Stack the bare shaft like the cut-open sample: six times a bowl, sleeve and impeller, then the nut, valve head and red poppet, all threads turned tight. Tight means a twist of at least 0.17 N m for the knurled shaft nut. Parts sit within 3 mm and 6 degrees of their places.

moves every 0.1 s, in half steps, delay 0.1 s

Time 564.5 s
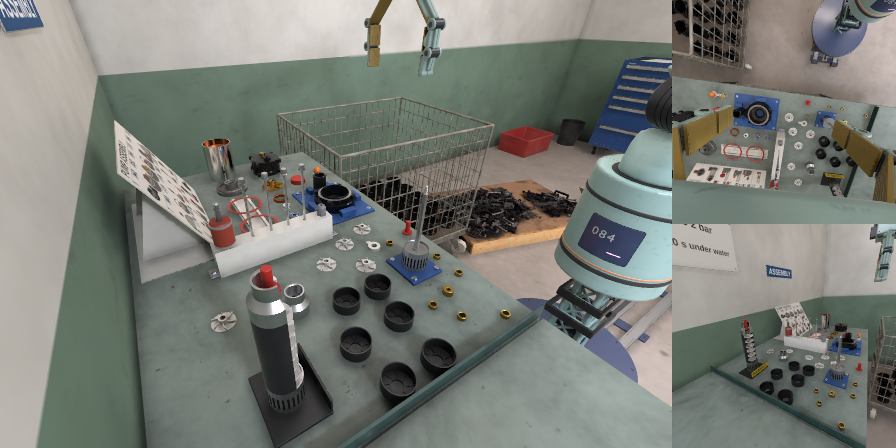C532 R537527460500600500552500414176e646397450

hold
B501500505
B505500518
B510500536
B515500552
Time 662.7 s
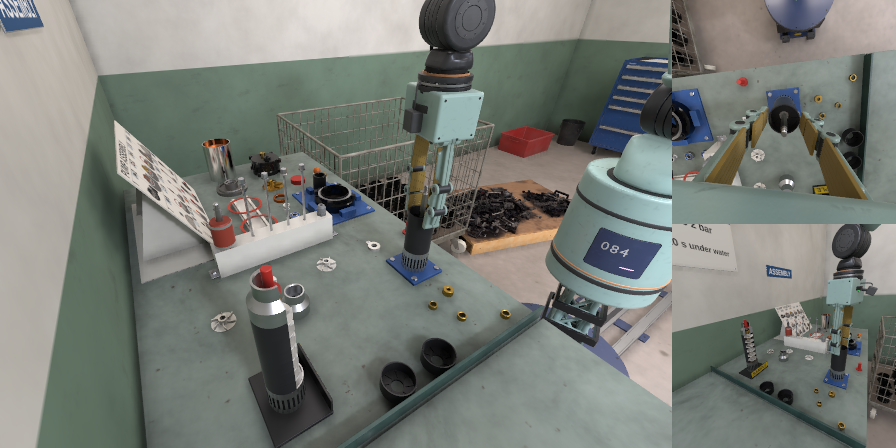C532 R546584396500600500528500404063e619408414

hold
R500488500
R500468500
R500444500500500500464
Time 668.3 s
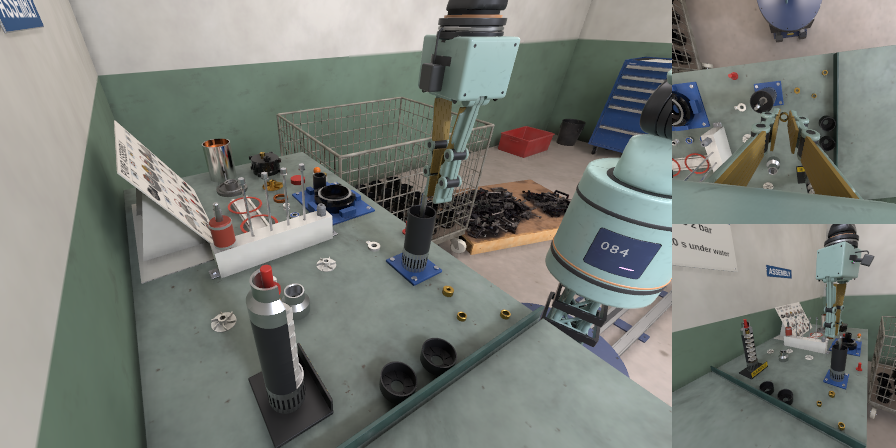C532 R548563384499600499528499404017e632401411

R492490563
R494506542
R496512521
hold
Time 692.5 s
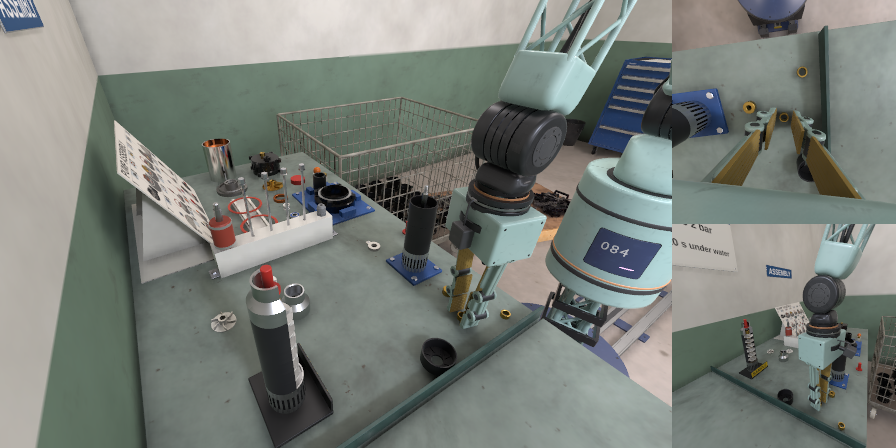C532 R562618357500600500528500404031e606427382

hold
hold
hold
R500496500500500500494
R500480500
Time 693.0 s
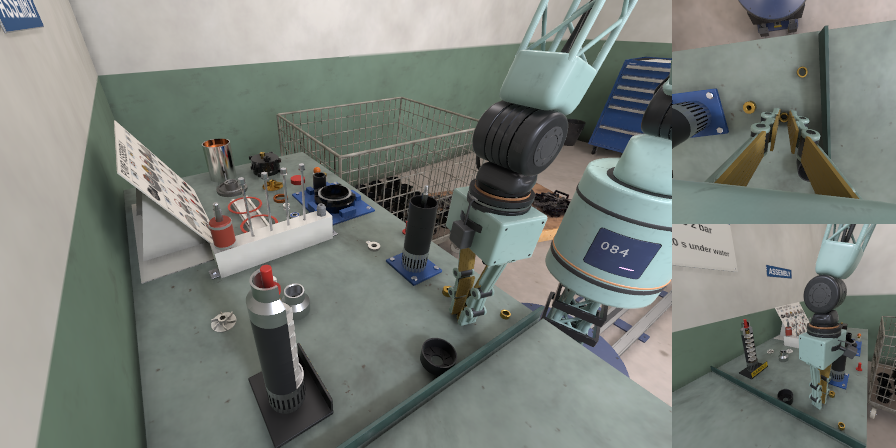C532 R562618357500600500528500404017e606427382

R499458502
R499432506
R497416510
R495408518
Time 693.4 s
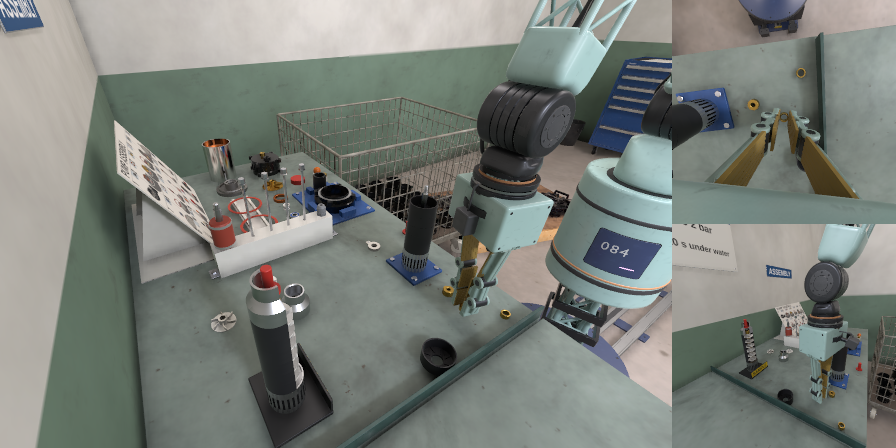C532 R562610358499600499528500404017e612421385

R489406526
R484408535
R481410540
R478416547
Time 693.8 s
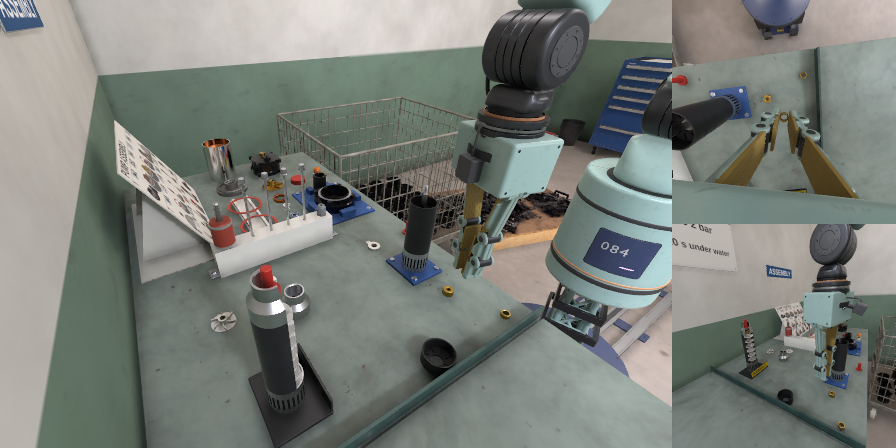C532 R560590363499600499528499404017e623410395

R476418555
R473424560
R472428567
R469438572
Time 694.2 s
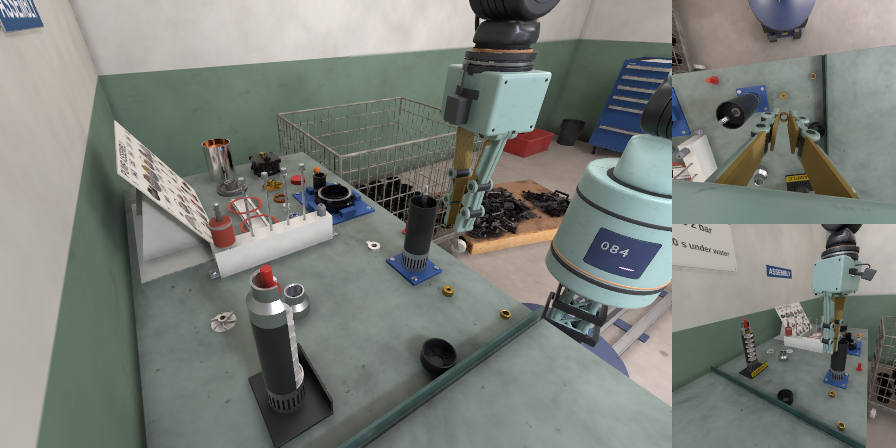C532 R556574372499600498528499404017e632402406

R467446575
R468460574
R472478567504500500500
R479502545
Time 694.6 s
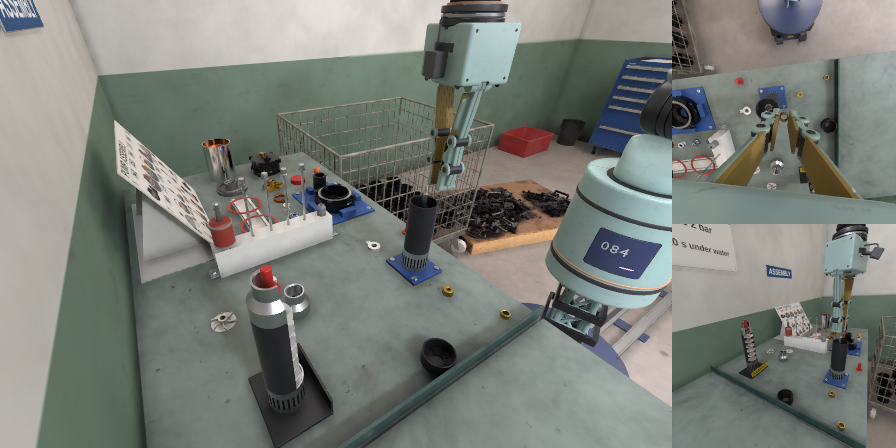C532 R549560389500600498528498404017e635398416

R486518527
R494516512
hold
hold
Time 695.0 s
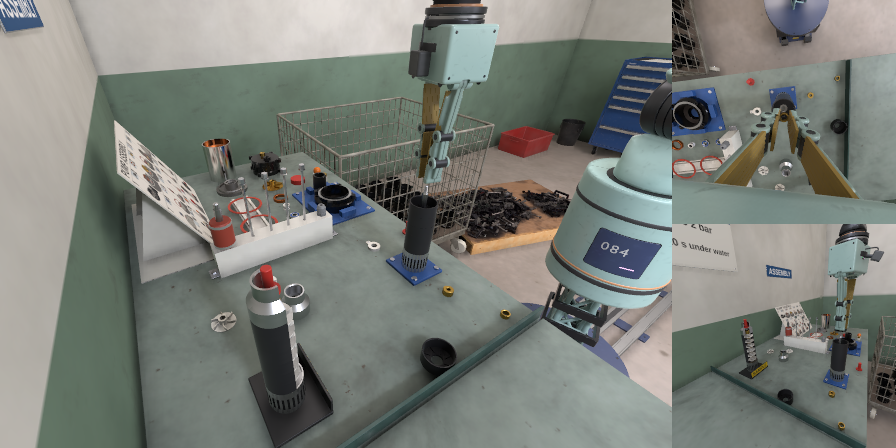C532 R546561396500600499528499404017e633399418

hold
R500510500
R500520500
R500524500
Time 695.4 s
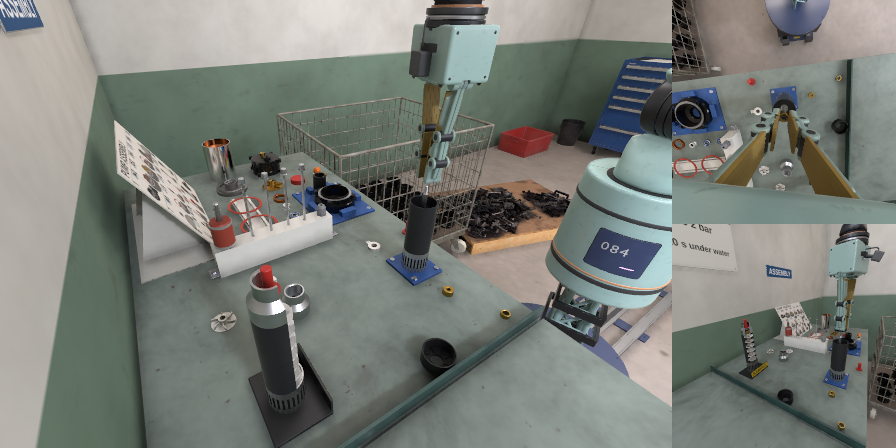C532 R546562396499600500528500404017e633400418

R500522500
R498520499
R498522499
R500522500
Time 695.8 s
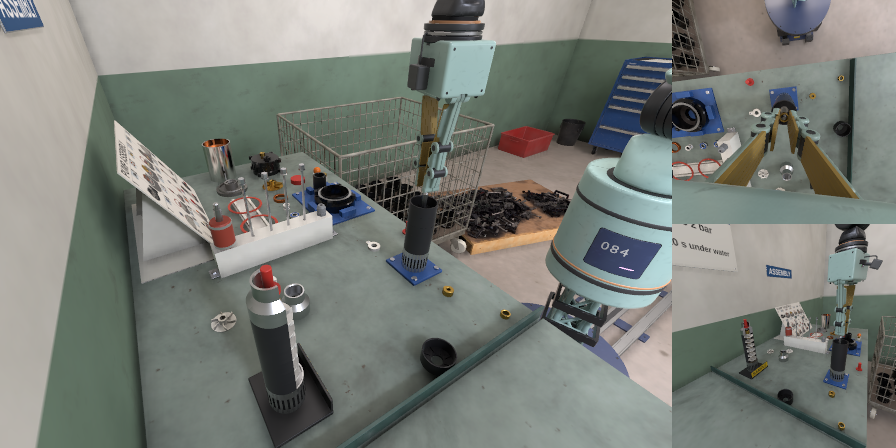C532 R546567396500600500528500404017e630401417

R500524500
R500524500
R502524501
R502516501
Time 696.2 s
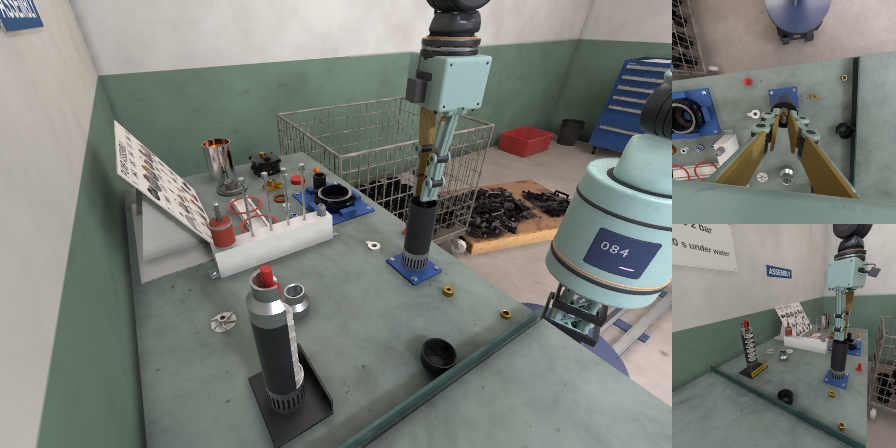C532 R546572396500600500528500404017e626403416

R500506500
hold
hold
R500500500500500500510
R500500500500500500506
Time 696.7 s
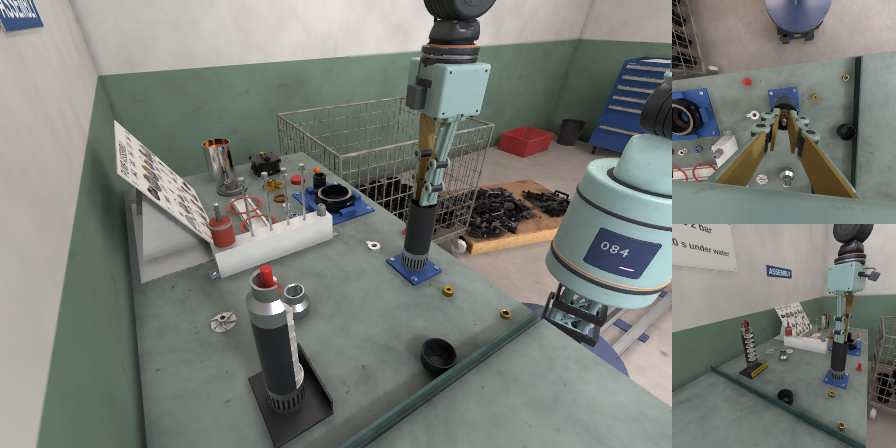C532 R546574396500600500528500404017e625404416

hold
hold
R500496500
R500478500
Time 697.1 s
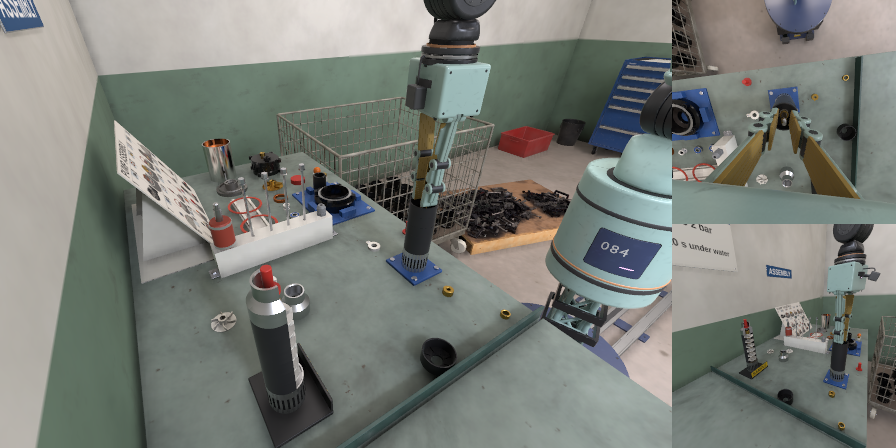C532 R546574396500600500528500404023e625404416

R500456500500500500508
R498438499
R492436498
R469456495501498498500
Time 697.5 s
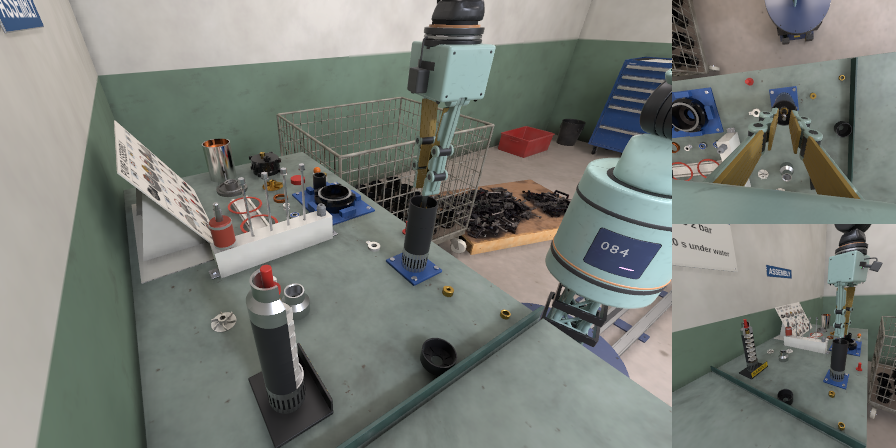C532 R546566396499600500528500404023e631401417

R444480491
R418510489
R405526487
R399538486499498502500
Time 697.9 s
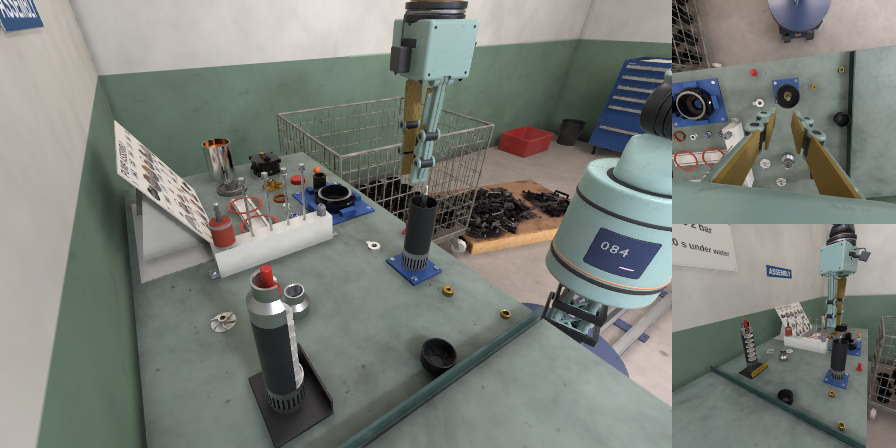C532 R536560394500600500529500404031e626403416

R400542484499498502500
R404546486
R402552485
R404554486500498504500
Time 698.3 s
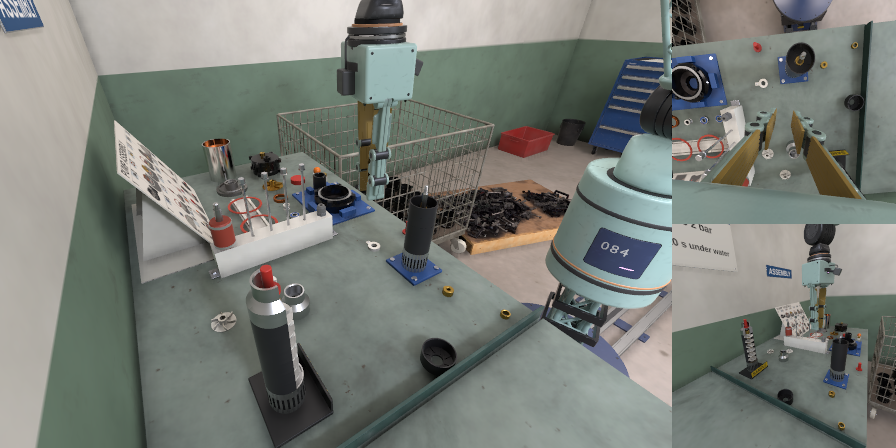C532 R515568391502600500530500404031e607416413

R404554486499498506500
R406558485
R406560485
R408562486499498506500
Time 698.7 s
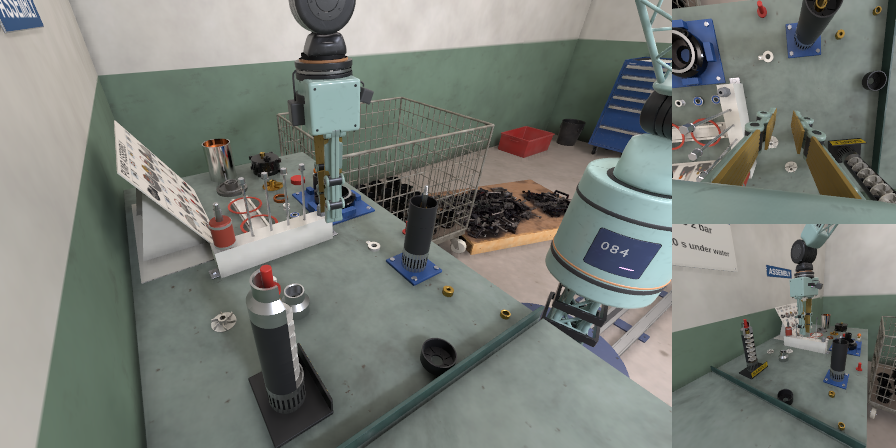C532 R495579388502600501530500405031e590431410

R410562487
R410564487
R413568486498498504500
R421568488
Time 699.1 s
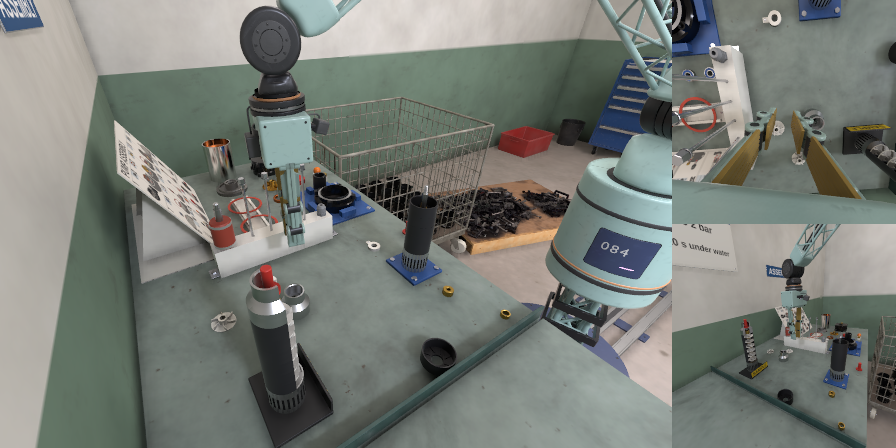C532 R476592386502600501531500405031e575450407

R431568489
R455556492
R472542497
R487522500
